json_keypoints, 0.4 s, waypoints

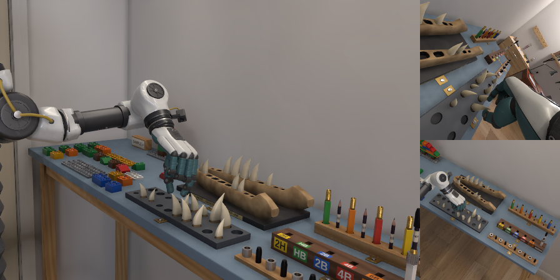R 394 -459 876, -19 -8 -98, 17 -98 5, 11, tips 14 29 124, 15 65 126, 6 43 74, -10 40 66, -21 39 59. Base. Camera -250 -1221 1195, 68 70 -20, 72 -69 4
{"arm": {"points": [417.5, -449.0, 993.4, 391.8, -443.8, 875.4, 397.0, -473.9, 876.8], "thumb": [14.4, 28.6, 123.9], "index": [15.5, 64.9, 125.6], "middle": [6.3, 43.4, 73.8], "ring": [-9.6, 40.4, 66.2], "little": [-21.2, 39.0, 59.4]}, "base": [0.0, 0.0, 0.000]}

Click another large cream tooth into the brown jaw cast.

{"arm": {"points": [417.7, -449.7, 971.4, 391.3, -443.7, 853.5, 396.3, -474.2, 854.9], "thumb": [14.6, 29.2, 123.6], "index": [14.6, 65.3, 125.5], "middle": [6.1, 43.4, 73.9], "ring": [-9.7, 40.4, 65.4], "little": [-20.9, 39.0, 59.3]}, "base": [0.0, 0.1, 0.000]}
